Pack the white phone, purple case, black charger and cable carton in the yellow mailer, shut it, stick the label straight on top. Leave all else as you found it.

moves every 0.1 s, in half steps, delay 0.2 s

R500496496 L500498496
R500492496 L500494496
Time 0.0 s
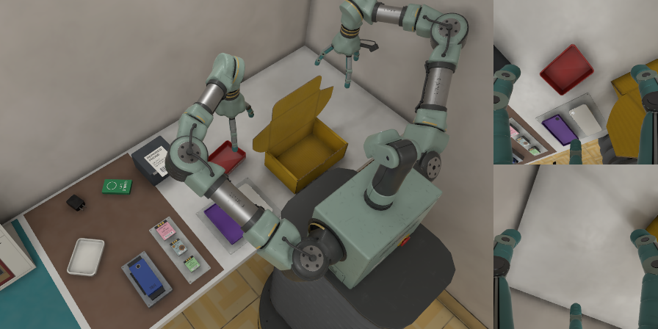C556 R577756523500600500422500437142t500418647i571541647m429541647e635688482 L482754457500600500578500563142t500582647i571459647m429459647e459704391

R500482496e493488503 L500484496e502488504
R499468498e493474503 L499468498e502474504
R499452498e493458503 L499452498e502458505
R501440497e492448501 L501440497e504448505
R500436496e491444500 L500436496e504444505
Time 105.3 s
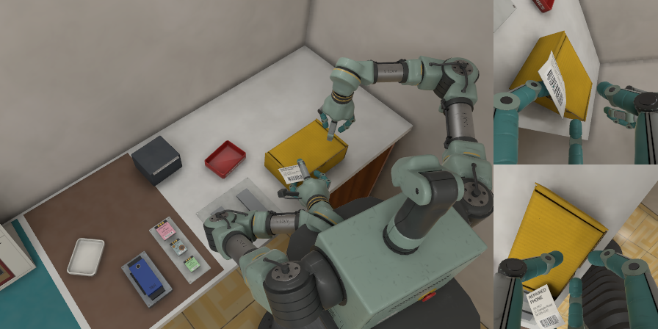C556 R566754457500600500564500423038t500473646i523513646m476514646e638694445 L537761418490542590465414537062t500539647i535480647m467481646e478760370

R540482515
hold
R499496498 Li499501499
hold
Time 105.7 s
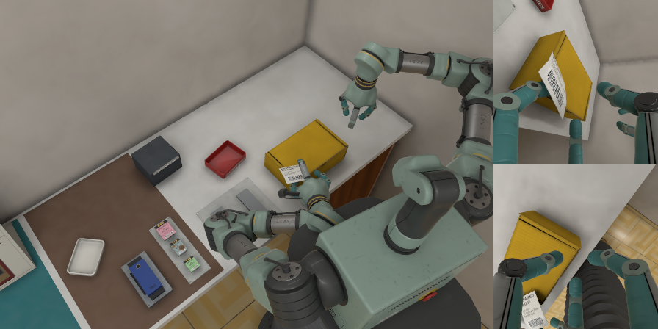C556 R579750462500600500564500423038t500473646i523513646m476514646e646692442 L537761418490542590465414537062t500539647i534480647m467481646e478760370

hold
hold
hold
hold
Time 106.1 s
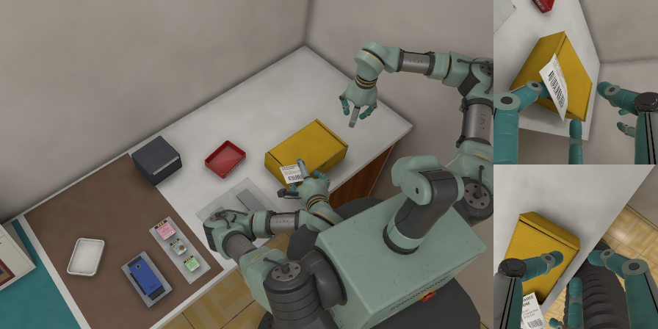C556 R579750462500600500564500423038t500473646i523513646m476514646e646692442 L537761418490542590465414537061t500539647i533481646m467481646e478760370

Li501499500
Lm499500500
R479502512t500504500i496498500m504498500 L500492496503502501500t500509500i510494500m492495500
R450508536 L504486494506504504500t500517500i519489500m485491500
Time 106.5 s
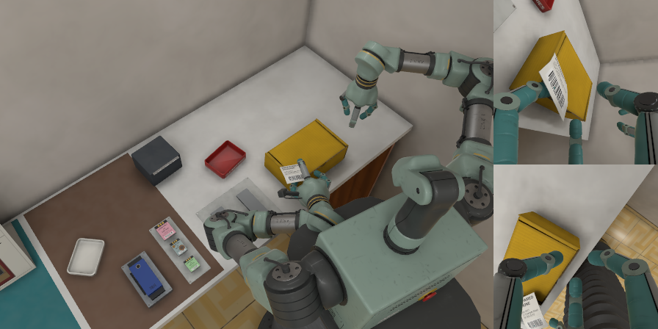C556 R579750462500600500564500423038t500473646i523513646m476514646e646692442 L537761418490542590465414537061t500539647i533481646m467481646e478760370

R425514556t500504500i496498500m504498500 L505478496508506503500t500524500i528484498m479488500
R412518567t500504500i496498500m504498500 L507476501510504502500t500525500i533481495m477487500
R410522558t500504500i496498500m504498500 L508474507507502501500t500519500i520488498m482490500
R413524542t500502500i499499500m502499500 L514474511507500501500t500511499i505497500
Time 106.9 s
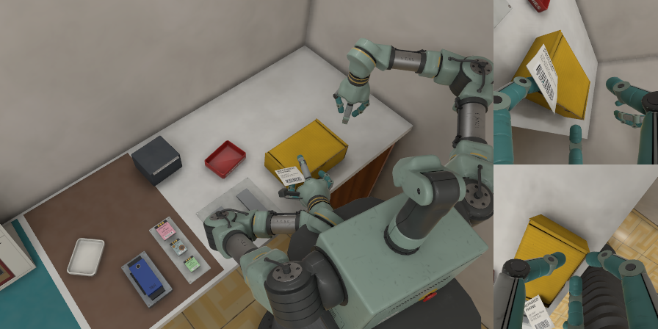C556 R570751469500600500564500423029t500478646i519511646m480512646e634693446 L538758417492539592468412535106t500560647i556468646m449471647e478758372

R418528518t500506498i491495496m509495496 L516476517i496503502
R421532494503502501500t500500501i499499500m500499500 L521482521505498502500i495503502
R423536476t500506497i492495496m508495496 L521486526507494501500
R423538467t500498501i503501502m497502502 L523488531508492499500
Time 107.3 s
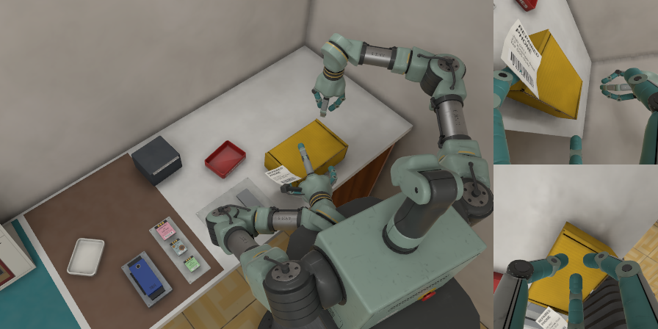C556 R555757476501600500564499423017t500483645i514508645m486508645e618695449 L540755420492536593468411531135t500574647i567462645m436463647e481758374

R439530468500502500500t500504498i495497498m505497498 L525488535508490499500
R464518479t500497502i503502502m497502502 L525488539508490499500
Ri503502502m497502502 L525490541508488499500
R498498496501500502500t500498502m496502502 L528490542508488499500e532472532
